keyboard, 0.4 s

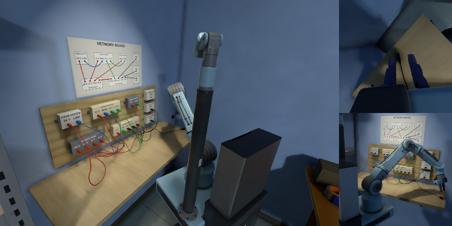R 175 555 1274, 40 91 14, 32 0 -95, 25. Base. Camera 1496, 2 36 93, 100 -6 0

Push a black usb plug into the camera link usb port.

> a11 f32 w8
